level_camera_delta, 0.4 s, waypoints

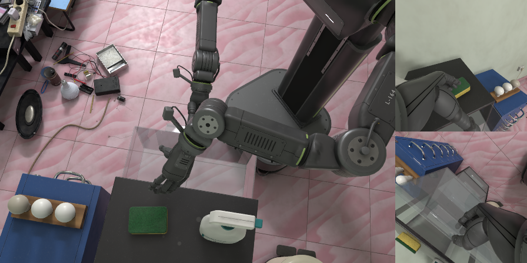R -4 955 371, -16 -13 -98, -2 99 -13, 11, tips 13 25 105, 18 50 106, 3 47 105, -10 52 102, -23 56 92. L -79 803 213, -52 84 15, 18 -6 98, 81, tips 13 10 103, 18 -89 104, 3 -90 105, -11 -90 102, -24 -88 86. Camera 1804, 2 93 36, 100 -2 0

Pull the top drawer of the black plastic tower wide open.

R518499609500500500489t502518494i499488496m500496498r500496499l500499500 L472552412470480487500
